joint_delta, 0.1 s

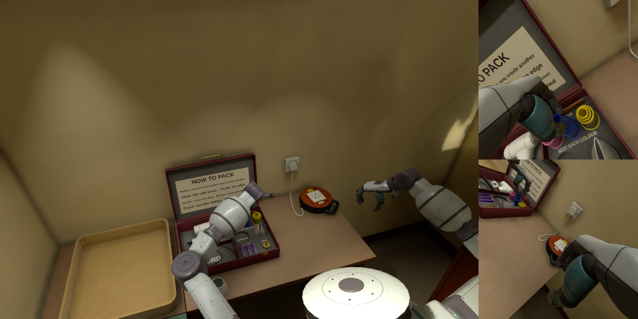R joints 122 83 -70 100 98 -68 -9, 709 -520 226, 1 0 -100, 90 44 1, 58, tips 22 19 153, 30 97 155, 5 97 155. L joints 121 25 -77 82 52 -82 57, 937 40 133, -2 6 -100, -100 -5 1, 20, tips 21 -36 153, 29 -75 154, 6 -78 155. Torso joints 274. Base. Camera -149 355 1249, 80 -21 -57, -27 -96 -3

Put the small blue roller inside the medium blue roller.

Rt500500500i500500500 L496500499500497503501485t500492498i500505498m500505498 B500500500
